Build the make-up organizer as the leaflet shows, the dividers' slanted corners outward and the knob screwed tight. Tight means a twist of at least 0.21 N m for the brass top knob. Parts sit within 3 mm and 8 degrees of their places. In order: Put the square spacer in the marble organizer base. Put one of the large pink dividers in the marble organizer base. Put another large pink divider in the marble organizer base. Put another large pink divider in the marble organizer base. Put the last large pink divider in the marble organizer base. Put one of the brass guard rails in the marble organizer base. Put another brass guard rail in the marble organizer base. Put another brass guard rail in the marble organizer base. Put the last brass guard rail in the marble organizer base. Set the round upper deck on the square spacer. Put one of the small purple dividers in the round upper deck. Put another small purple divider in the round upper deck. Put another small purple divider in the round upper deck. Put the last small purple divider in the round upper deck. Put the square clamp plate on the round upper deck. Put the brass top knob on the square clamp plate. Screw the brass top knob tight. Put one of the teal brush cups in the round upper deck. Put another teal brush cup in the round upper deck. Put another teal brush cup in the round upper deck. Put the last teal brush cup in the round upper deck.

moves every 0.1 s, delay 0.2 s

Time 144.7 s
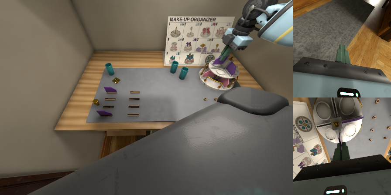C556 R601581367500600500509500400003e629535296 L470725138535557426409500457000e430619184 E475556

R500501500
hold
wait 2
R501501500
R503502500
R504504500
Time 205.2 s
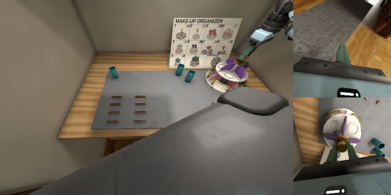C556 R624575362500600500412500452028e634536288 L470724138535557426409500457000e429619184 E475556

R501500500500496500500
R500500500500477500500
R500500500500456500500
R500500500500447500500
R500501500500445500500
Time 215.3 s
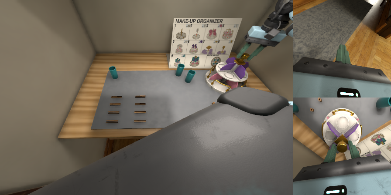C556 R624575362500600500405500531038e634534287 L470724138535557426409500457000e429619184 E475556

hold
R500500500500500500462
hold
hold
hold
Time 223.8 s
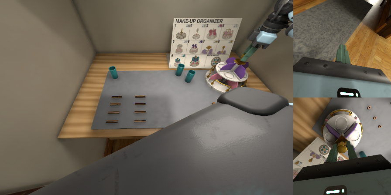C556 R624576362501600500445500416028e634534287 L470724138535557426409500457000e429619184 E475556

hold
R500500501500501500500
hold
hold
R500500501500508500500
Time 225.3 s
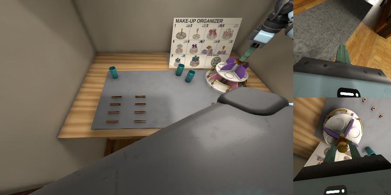C556 R624576362500600500431500428040e634535287 L470724138535557426409500457000e429619184 E475556

R500472500e495518510
R499477500
R497486500500499500500
R497492500
R497492500500499500500e499498503
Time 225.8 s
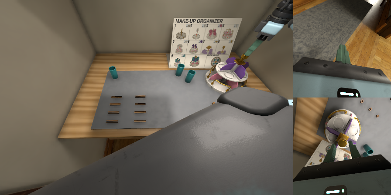C556 R624567362500600500430500428040e632539291 L470724138535557426409500458000e429619184 E475556

R497493500500499500500e500494501
R497492500500499500500e501493501
R497492500500498500500e500495501
R497492500e501494501
R497492500500499500500e500492500 Le502499500
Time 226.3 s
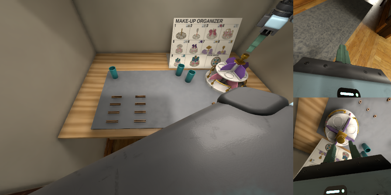C556 R622563363500600500432500427040e631539293 L470724138535557426409500458000e429619184 E475556

R497492500500499500500e500493501
R498492500500499500500e499493501 Le497501500
R497493500500499500500e499493502
R497490500500499500500e499491500 Le500500500
R494492500500498500520e499492500
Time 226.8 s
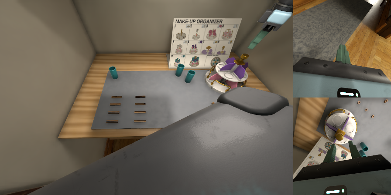C556 R621559363500600500434500425040e631536293 L470725138535557426410500457000e430619184 E475556

R476509501500490500500e500497500 Le498501500
R454527502500481500500
R443536503500477500500
R442539502500477500500
R441541502500477500500
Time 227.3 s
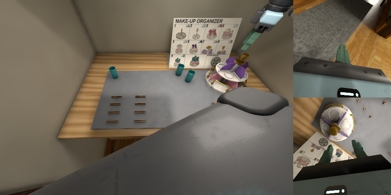C556 R610561363500600500446500416060e630533293 L470724138535557426409500457000e429619184 E475556

R442541502500477501500
R445539502500478501500
R450538502500480501500e483502520
R462535502500485501500
R477529501501491501500
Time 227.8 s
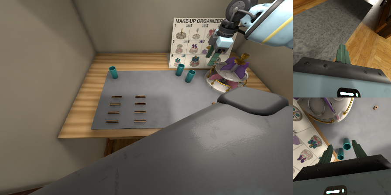C556 R580582364500600500485500401060e624536301 L470724138535557426409500457000e429619184 E475556

R490521500501496500500
R497512500
R499505500
R500502500
hold
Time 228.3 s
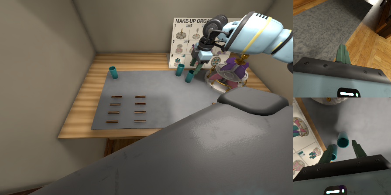C556 R568596364500600501501501400060e619537306 L470724138535557426409500457000e429619184 E475556

hold
hold
R500509499499499500500
R500518498
R500519498
R500515499
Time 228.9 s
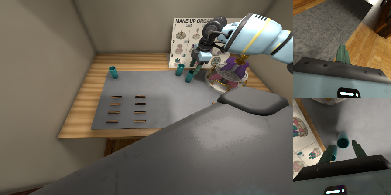C556 R568598364500600500501500400060e619538306 L470724138535557426409500457000e429619184 E475556

R500509500
hold
hold
R500499500500500500460
R500499500500500500460
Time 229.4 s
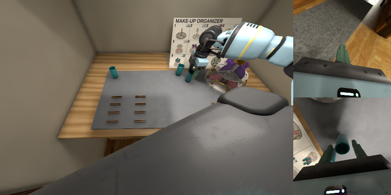C556 R568604364500600500502500400060e619539307 L470724138535557426409500458000e429619184 E475556

R500500500500500500460
R500500500500500500460
R500500500500500500490
R500500500500500500490
R500500500500500500490
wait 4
R500485500
R501468500
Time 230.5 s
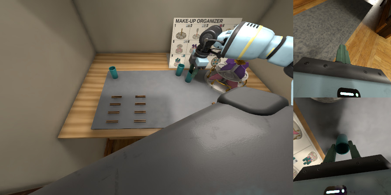C556 R568604364500600500502500400040e619539307 L470724138535557426409500458000e429619184 E475556

R503450502500499500500
R507442508500497500500
R518448522500492500500e493485507
R530460536500487500500e488485511
R537470544500484500500
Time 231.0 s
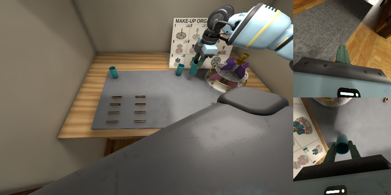C556 R570585365500600500504500400040e619536306 L470724138535557426409500458000e429619184 E475556

R538476544500484500500
R540479537501484499500
R542479529502483499500
R547477518501482499500
R554475503501480499500
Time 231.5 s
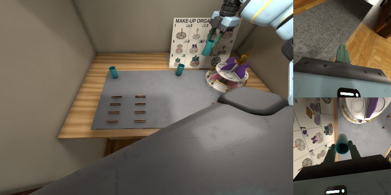C556 R588568386499600499531499405040e610529314 L470724138535557426409500457000e429619184 E475556

R558475487501480499500
R558476474501481499500
R555482467500482499500
R551495466500483500500
R542514472500486500500
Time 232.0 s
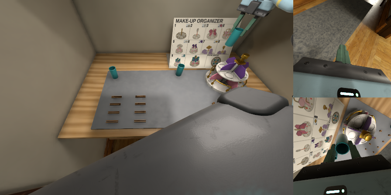C556 R616555384499600500562500422040e612523311 L470724138535557426409500458000e429619184 E475556

R524538485499492500500
R507551495
R500545500
R500532500
R500519500
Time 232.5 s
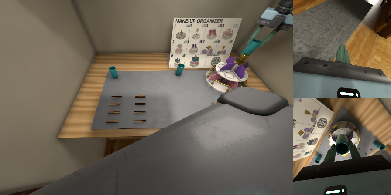C556 R634566373499600499577500436040e625531300 L470724138535557426409500457000e429619184 E475556

R500510500
hold
hold
hold
R500500500
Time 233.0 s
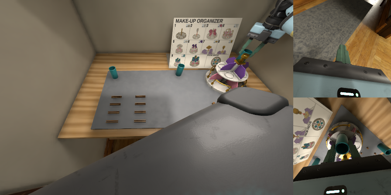C556 R634576373499600499577500436040e627534298 L470724138535557426409500458000e429619184 E475556

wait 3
R499501499
R498504499499500501500
R497505498499500503500
R498505499
R500505499
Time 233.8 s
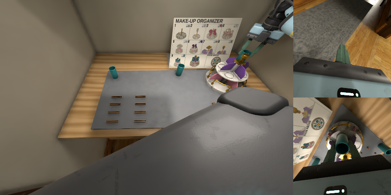C556 R633577373498600498576500436040e627534298 L470724138535557426409500457000e429619184 E475556

R500506500
R499506500
R500505500
R500500500
hold
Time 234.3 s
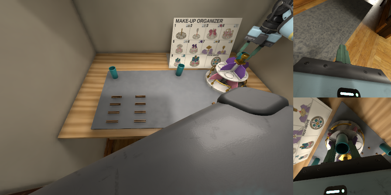C556 R633580372497600498576501436040e628535297 L470724138535557426409500458000e429619184 E475556

hold
hold
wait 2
R500497500
R500495500
R500496500
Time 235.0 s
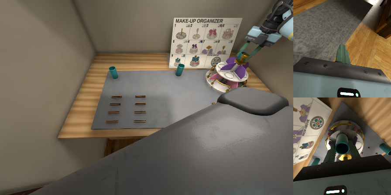C556 R633580372497600498576501436040e628535297 L470724138535557426409500458000e429619184 E475556

hold
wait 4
R499501500499500500500
R499502501
R500504501
R501504500
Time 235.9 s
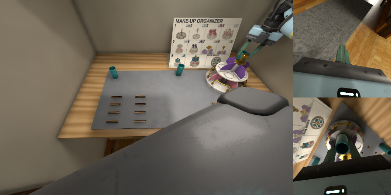C556 R633579372497600498576501436040e627534298 L470724138535557426409500457000e429619184 E475556

R500504499
R500504499
R500506500
R500500500
hold
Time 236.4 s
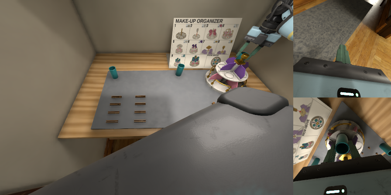C556 R633580373497600498576501436040e627535298 L470724138535557426409500458000e429619184 E475556

hold
hold
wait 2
R500498500
R500496500
R500496500
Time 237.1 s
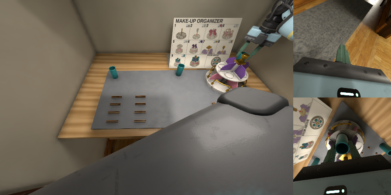C556 R633580373496600497576501436039e627535298 L470724138535557426409500458000e429619184 E475556

hold
hold
hold
hold
R501498500501500498500
R501496500502500496500
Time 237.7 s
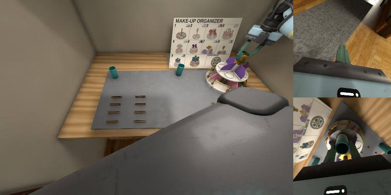C556 R633579372497600497576501436039e627534298 L470724138535557426409500457000e429619184 E475556

R501497500
hold
hold
hold
hold
hold
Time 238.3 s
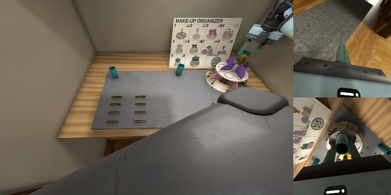C556 R633578372500600499576499436039e628534297 L470724138535557426409500457000e429619184 E475556

R499502500499500502500
R498504499498500503500
R498505499
R499505500499500501500
R500505500
R500504500
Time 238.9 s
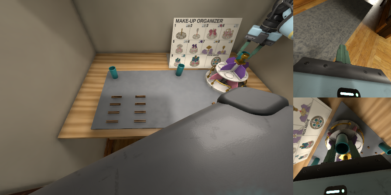C556 R632579372497600497577500436039e627535297 L470724138535557426409500457000e429619184 E475556

R500500500
hold
hold
hold
hold
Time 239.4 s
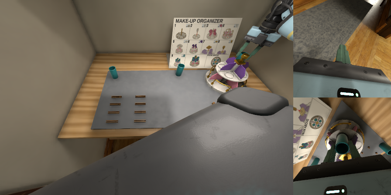C556 R632580372497600497577500436039e627535298 L470724138535557426409500457000e429619184 E475556

hold
R501498500
R501496500
R500496500
hold
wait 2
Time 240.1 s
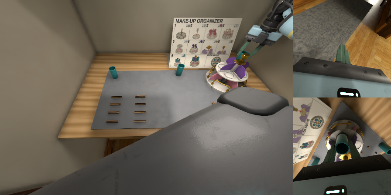C556 R633579372497600497576500436039e627534298 L470724138535557426409500457000e429619184 E475556

hold
R500501500
R500502500501500500500
R500503500
R500504500
R500505500
R500506500
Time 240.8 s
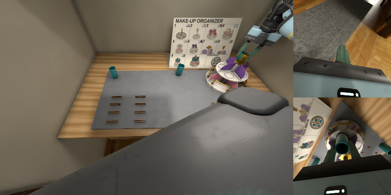C556 R633580372497600498576501436039e627535297 L470724138535557426409500457000e429619184 E475556

R500500500
hold
hold
hold
hold
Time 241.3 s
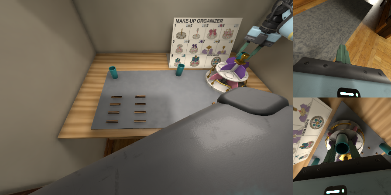C556 R632580372497600498576501436039e627535297 L470724138535557426409500457000e429619184 E475556

hold
R500497500
R500495500
hold
hold
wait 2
